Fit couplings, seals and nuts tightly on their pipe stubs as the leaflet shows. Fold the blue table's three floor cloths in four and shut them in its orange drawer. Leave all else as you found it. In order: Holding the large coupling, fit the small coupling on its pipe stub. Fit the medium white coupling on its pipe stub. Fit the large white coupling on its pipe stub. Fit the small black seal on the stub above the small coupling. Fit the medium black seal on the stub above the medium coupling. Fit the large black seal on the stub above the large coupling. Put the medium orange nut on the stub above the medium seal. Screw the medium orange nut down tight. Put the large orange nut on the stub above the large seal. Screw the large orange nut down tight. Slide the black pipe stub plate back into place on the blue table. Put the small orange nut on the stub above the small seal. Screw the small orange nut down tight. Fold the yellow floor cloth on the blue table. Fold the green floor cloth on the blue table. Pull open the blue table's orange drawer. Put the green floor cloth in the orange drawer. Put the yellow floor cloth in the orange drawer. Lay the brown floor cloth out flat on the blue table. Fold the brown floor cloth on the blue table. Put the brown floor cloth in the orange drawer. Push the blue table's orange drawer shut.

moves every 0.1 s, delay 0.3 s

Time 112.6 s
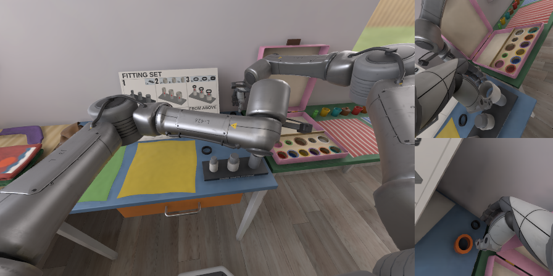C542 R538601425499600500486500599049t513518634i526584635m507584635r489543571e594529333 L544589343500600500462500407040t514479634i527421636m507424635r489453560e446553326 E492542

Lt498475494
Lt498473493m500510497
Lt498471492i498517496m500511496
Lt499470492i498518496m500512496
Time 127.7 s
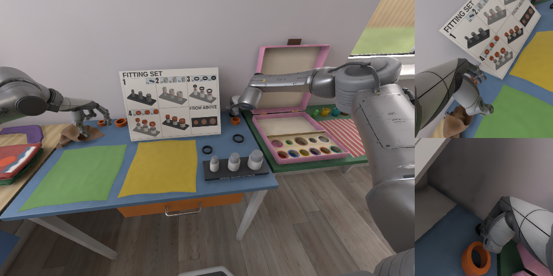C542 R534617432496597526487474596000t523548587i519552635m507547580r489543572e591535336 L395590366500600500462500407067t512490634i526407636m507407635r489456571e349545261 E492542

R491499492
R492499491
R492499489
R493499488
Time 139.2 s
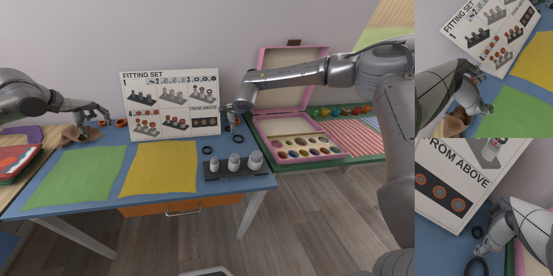C542 R526613402500600502486498599056t511502634i516601636m506547580r489543571e595525332 L395590366500600500462500407067t512490634i526407636m507407635r489456571e350545261 E492542

R501501498499500500500t502507493i500491491
Rt501503496i500496495
Rt500501498i500498498
Rt500501499
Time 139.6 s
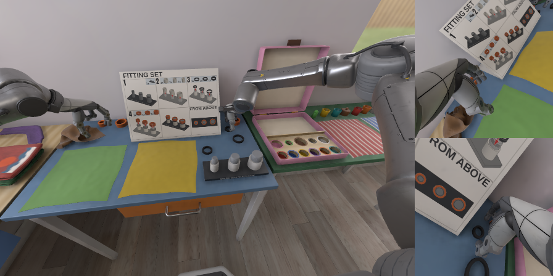C542 R526614402500600501486499599035t513515627i516586628m506547580r489543571e595525332 L395590366500600500462500407067t512490634i526407636m507407635r489456571e350545261 E492542

hold
Rt499500503i500497500
Rt500505501i501493499m500500497r500500498
Rt500500499i500499500m501500500r500500501
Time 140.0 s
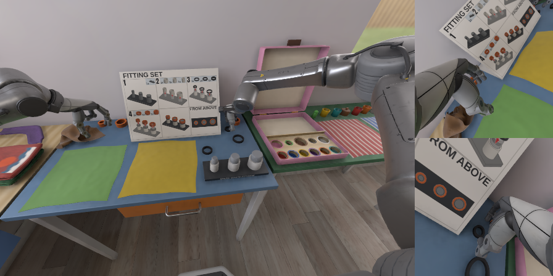C542 R526614402500600500486500599030t514518622i516582623m506547580r489543571e595525332 L395590366500600500462500407067t512490634i526407636m507407635r489456571e350545261 E492542

Rt500501498i499503500m500500501r500500501
Rt500499499i499504501
hold
hold
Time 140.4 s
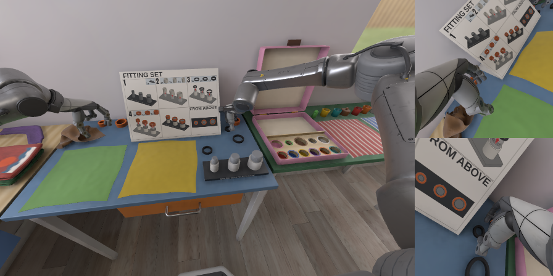C542 R526614402500600500486500599025t515521623i517577623m507547579r489543570e595525332 L395590366500600500462500407067t512490634i526407636m507407635r489456571e350545261 E492542

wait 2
R501504499
R501508500
R501510500
R500509500
R500506499
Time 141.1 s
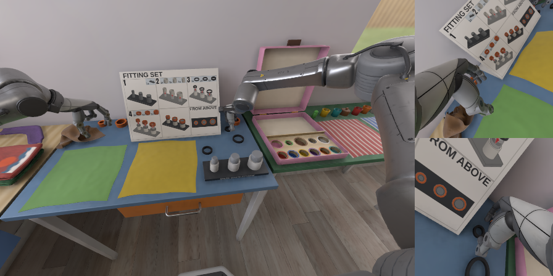C542 R526615402500600500486500599028t515520622i516581624m506547580r489543571e595526332 L395590366500600500462500407067t512490634i526407636m507407635r489456571e350545261 E492542

R501504499
R501503499
R501502499
R501501499
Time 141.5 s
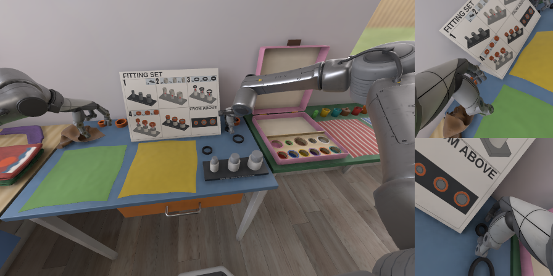C542 R526619402500600500486500599028t515520622i516581624m506547580r489543571e594528333 L395590366500600500462500407067t512490634i526407636m507407635r489456571e350545261 E492542

hold
hold
Rt501504500i501496500
R501501499t501505500i501495500
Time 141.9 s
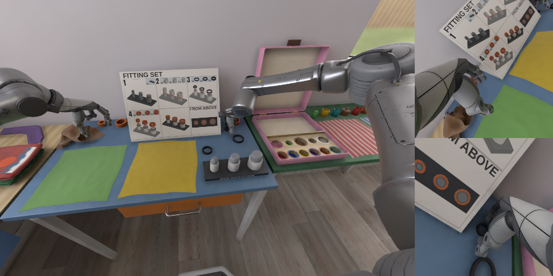C542 R526620402500600500486500599028t515520622i517581624m506547580r489543571e594529333 L395590366500600500462500407067t512490634i526407636m507407635r489456571e350545261 E492542

Rt501505500
Rt501504500i501495500
Rt501504500i500495500
Rt501505500
Rt500501500i499500500
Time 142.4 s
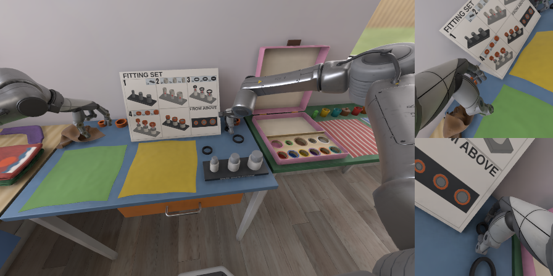C542 R526620402500600501486499599021t515525622i517577623m506547580r489543571e594529333 L395590366500600500462500407067t512490634i526407636m507407635r489456571e350545261 E492542

Rt500503499i501497499m500500498r500500498
Rt500504499i501495499m500500496r500500497
Rt500504499r500500497
Rt500504499m500500497r500500497
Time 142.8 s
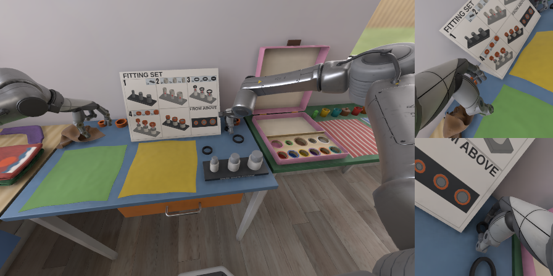C542 R526620402500600500486500599017t516528622i517575623m506547580r489543571e594529333 L395590366500600500462500407067t512490634i526407636m507407635r489456571e350545261 E492542

Rt500504499i500495499m500500497r500500497
Rt500504499m500500497r500500497
Rt500504499m500500497r500501497
Rt500504499m500500497r500501497
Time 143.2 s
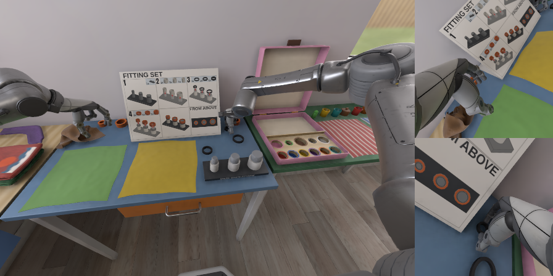C542 R526620402500600500486500599015t516529622i518573623m506547576r489543567e594529333 L395590366500600500462500407067t512490634i526407636m507407635r489456571e350545261 E492542

hold
Rt500504499m500501498r500501498
hold
hold
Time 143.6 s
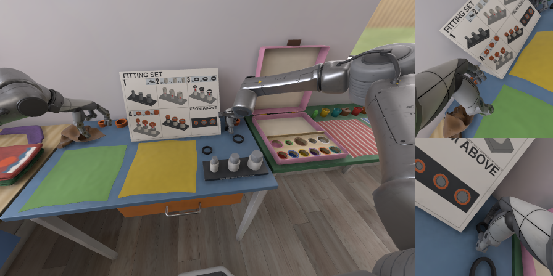C542 R526620402500600500486500599015t516529622i518572623m506547571r489544563e594529333 L395590366500600500462500407067t512490634i526407636m507407635r489456571e350545261 E492542

R500496499
R500492499
R500489499t500504500m500500499r500501500
R501489499
R501490499
R501490499t500505499i501495499
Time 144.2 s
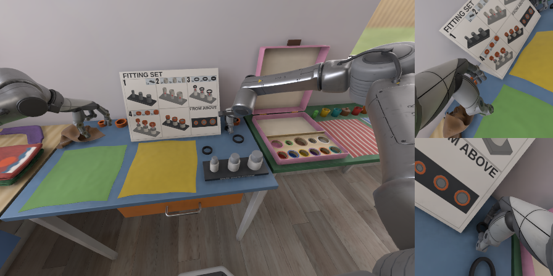C542 R526619402500600500486500599015t516529621i518572623m506548570r489545562e594528333 L395590366500600500462500407067t512490634i526407636m507407635r489456571e350545261 E492542

Rt500505499
Rt500505499
Rt500505499
Rt499504499
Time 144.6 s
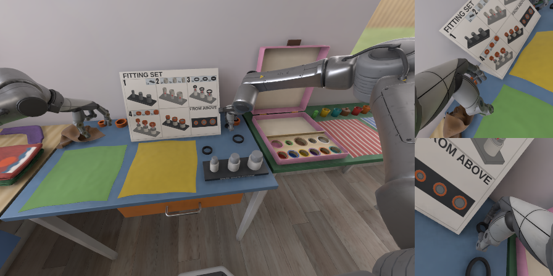C542 R526615402500600500486500599014t516530622i518572623m507548569r489546562e595526332 L395590366500600500462500407067t512490634i526407636m507407635r489456571e349545261 E492542

R500497498t499504499
R500488493t499504499e500492498
R500479488t499504499e503486495
R500474485t499504499e505485493
R499473485t499504499e505486493
